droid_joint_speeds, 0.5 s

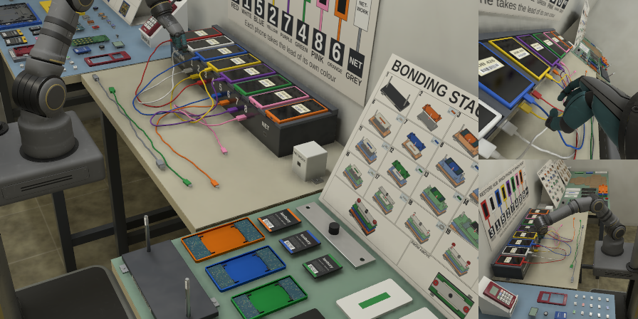R joints -33 29 -1 76 -35 89 131, 503 145 124, 19 0 -98, 0 -100 0, 10, tips 15 23 91, 14 56 91, 5 36 62. Torso joints 474. Base. Camera -143 -1401 802, 41 74 -54, 88 -47 2

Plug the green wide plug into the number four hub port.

[0.00, 0.02, 0.00, -0.02, 0.00, 0.01, 0.00, 0.87, 0.000, 0.000, 0.000, 0.000, 0.000, 0.000, 0.000, 0.000, 0.000, 0.000, -0.107, -0.090, 0.000]
